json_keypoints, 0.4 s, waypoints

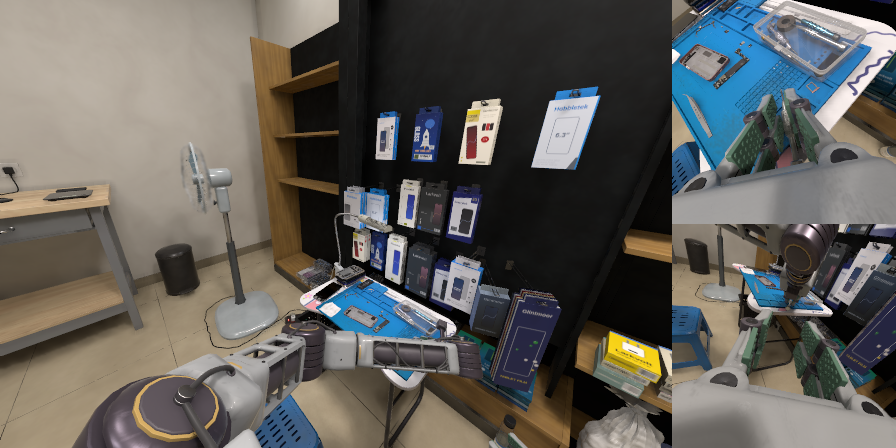R 530 29 90, 46 86 -20, 88 -47 0, 40. L 704 297 40, 44 62 -65, 81 -58 0, 13. Camera 89 68 690, 64 69 -33, 73 -68 0
{"right": {"points": [474.9, -74.6, 114.2, 503.8, 43.2, 90.1, 556.9, 14.8, 89.9]}, "left": {"points": [650.6, 222.4, 118.2, 717.2, 287.2, 40.5, 690.1, 306.5, 40.4]}}

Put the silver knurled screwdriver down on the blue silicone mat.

{"right": {"points": [474.9, -74.6, 114.3, 503.6, 43.3, 90.1, 557.1, 14.7, 90.0]}, "left": {"points": [650.4, 222.3, 115.5, 711.6, 290.9, 37.8, 695.3, 302.5, 37.8]}}
